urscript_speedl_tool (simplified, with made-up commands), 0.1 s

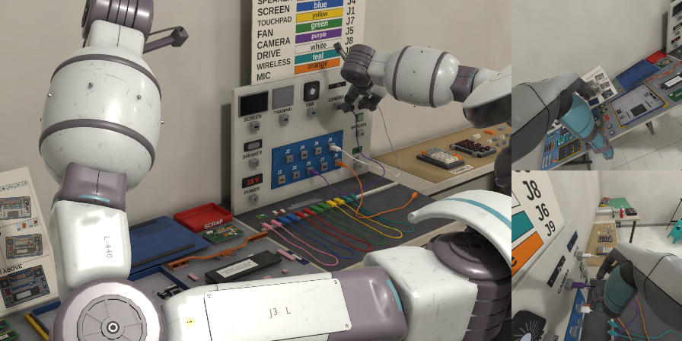R 296 627 2017, -32 82 47, 87 6 49, 9, tips 22 37 133, 27 77 135, 9 55 82. L -240 404 1095, 0 100 0, 63 0 -78, 119, tips 21 14 152, 30 -130 154, 6 -130 154. Base. Camera 887, 1 38 93, 100 -1 0

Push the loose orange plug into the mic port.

right: speedl(in_tool([-0.107, 0.030, -0.081, -0.16, 0.01, 0.18]), a=5)
right: rq_move(236)
right: set_thumb([0.000, 0.000, 0.000])
right: set_index([0.001, -0.016, 0.000])
right: set_middle([0.000, -0.009, 0.040])
left: speedl(in_tool([0.000, 0.000, 0.000, 0.00, 0.00, 0.00]), a=5)
left: rq_move(0)
left: set_thumb([0.000, 0.000, 0.000])
left: set_index([0.000, 0.000, 0.000])
left: set_middle([0.000, 0.000, 0.000])
set_base([0.000, 0.000, 0.00])
